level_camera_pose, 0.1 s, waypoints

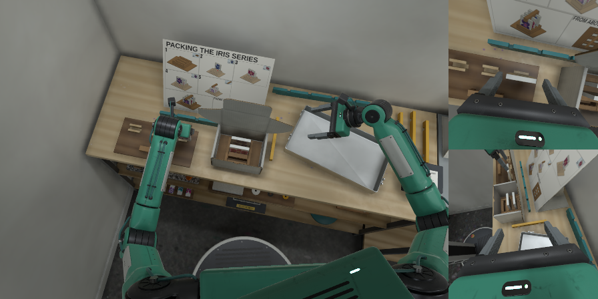R 321 1016 448, -69 70 15, 20 -1 98, 90. L -153 1155 481, 6 93 37, 98 1 -18, 89. Base. Camera 1270, 1 94 33, 100 -2 0
R580754362431570515520499598090 L462789370506593537598501482089 B500500500

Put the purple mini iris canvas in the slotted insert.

R580754362431571515521499598090 L461789371506593537598501482089 B501500500
